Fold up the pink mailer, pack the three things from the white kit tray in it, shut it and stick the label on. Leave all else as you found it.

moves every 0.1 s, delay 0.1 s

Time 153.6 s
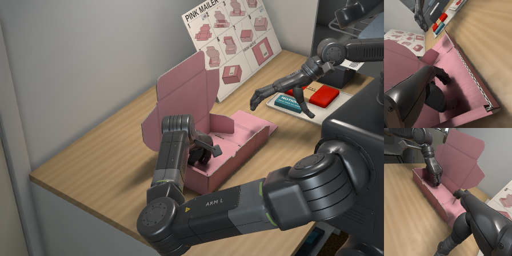C536 R569736589490595472401491506096t515464606i521630607m504630608r487631604l470623586e675685598 L509756557488599508447501415047t515485625i523424625m506423625r490460567l479461560e494713457

R507500502 L499516497t501498500
Li501497501
Lt502497500
R498500500 Li502496501
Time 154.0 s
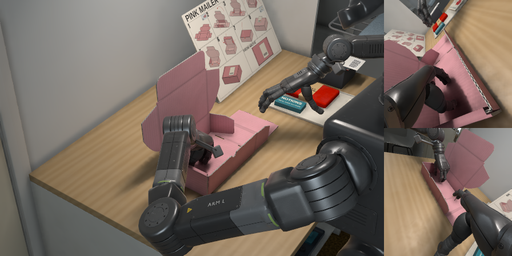C536 R575736590495598479400494496096t515464606i521630607m504630608r487631604l470623586e677683597 L509756557488599509447501415047t514486624i523425625m506423625r490460567l479461560e494714458

Ri500499500 Lt502496500i502495501
Rt500503503i498496504m500489504r500496502 Lt502495500
Rt500510509i496488510m500453505r500467511l500490509 Li502494502
Rt500517513i495483513m501425485r501426497l504452519
Rt500519513i496483511m502432466r502420469l508423497 Lt502495500
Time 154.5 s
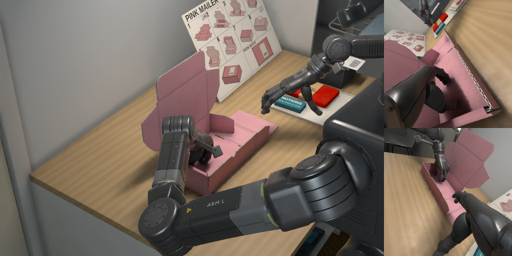C536 R575736590495598479400494496096t515470612i518623614m504599615r487610613l470616593e677683597 L509756557488599509447501415047t515486624i524424625m506423625r490460567l479461560e494714457

Rt500515508i498486507m502461462r502447452l508431463 Lt502494500i502493501
Rr502481465l505466455
Rl502494473 Li502492501
Rl500500492 Lt502494500
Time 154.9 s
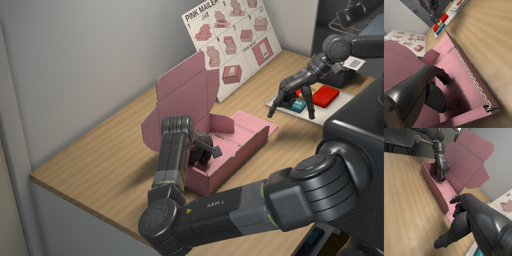C536 R575736589495598479400494496072t515488623i516606623m506544575r490540569l478539564e677683597 L509756557489599509447502415047t515485624i524424625m506423625r490460567l479461560e494714457

Rr500500498 Li501492501
Lt502494500
Lt502493500
Li501491501
hold
Lt502493499
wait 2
Li502491500
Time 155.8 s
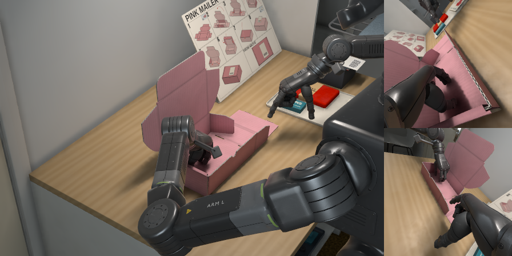C536 R575736589495598479400494496072t515488623i516606623m506543574r490540566l478539560e677683597 L509756557489599509447502415045t515483624i523423625m506423625r490460567l479461560e494714457

hold
Lt501497500i502490500
Rt500502501i500498501 Li502491501
R498501500t500511502i499488502 Lt501498501
R498503499500501499500t500510502i499489502 Lt501499501
